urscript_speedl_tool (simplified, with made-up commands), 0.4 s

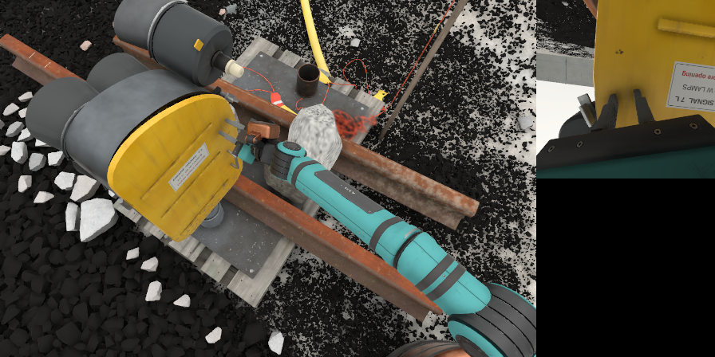R -125 911 508, -77 27 58, -49 34 -80, 28. Camera 1743, -1 93 36, 100 1 0

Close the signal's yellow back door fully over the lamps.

speedl(in_tool([-0.009, -0.004, 0.042, -0.01, -0.11, -0.05]), a=5)
rq_move(190)
